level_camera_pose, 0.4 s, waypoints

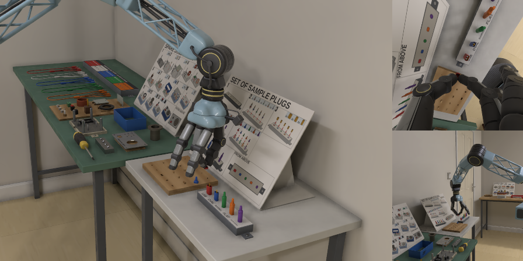R 48 571 1280, -5 100 -5, -67 -7 -74, 0, tips 0 -13 176, 30 100 174, 0 11 178, -30 100 174. Camera 676, 1 36 93, 100 -3 0
R512643570495600495433493426000t500500500i500500500m500500500r500500500

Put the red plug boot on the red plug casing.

R513645559495600495433493426000t500508497i500498501m500487494r500498501
